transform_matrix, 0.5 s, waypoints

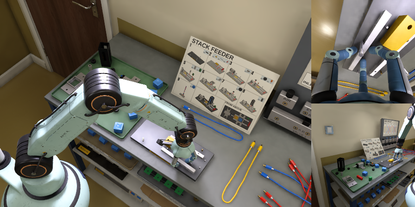R 361 -365 935, 0 0 -100, 100 -8 0, 33, tips 0 -25 147, 21 12 146, -21 12 147. Base. Camera -181 -621 2104, 49 35 -80, 57 -82 -1
matrix: 0.079 0.997 -0.002 0.361 0.997 -0.079 0.003 -0.365 0.003 -0.002 -1.000 0.935; gripper: 0.033; thumb: 0.000 -0.025 0.147; index: 0.021 0.012 0.146; middle: -0.021 0.012 0.147
base: 0.000 0.000 0.000

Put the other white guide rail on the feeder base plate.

matrix: 0.079 0.997 -0.001 0.361 0.997 -0.079 0.003 -0.365 0.003 -0.001 -1.000 0.933; gripper: 0.025; thumb: 0.000 -0.020 0.147; index: 0.018 0.010 0.146; middle: -0.017 0.009 0.147
